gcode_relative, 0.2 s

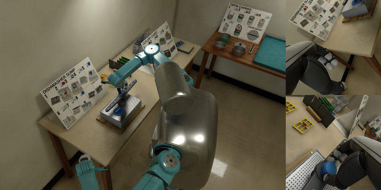R 449 -343 145, 0 1 -100, -14 -99 -1, 25, tips 12 27 124, 24 66 125, 6 66 125. L 419 239 168, 0 0 -100, -64 77 1, 42, tips 15 -19 125, 24 -76 125, 6 -75 125. Base. Camera 62 694 1241, 16 -68 -71, -96 -26 4

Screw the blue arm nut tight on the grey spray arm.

T1 G91 G1 X0.0 Y0.0 Z0.0 A0.0 B0.0 C0.0 S9.6
T1 M100 (thumb) -5.8 -17.5 7.6
T1 M100 (index) 1.3 7.9 2.5
T1 M100 (middle) -0.4 8.5 3.8
T2 G91 G1 X0.0 Y0.0 Z0.0 A0.0 B0.0 C0.0 S42.1
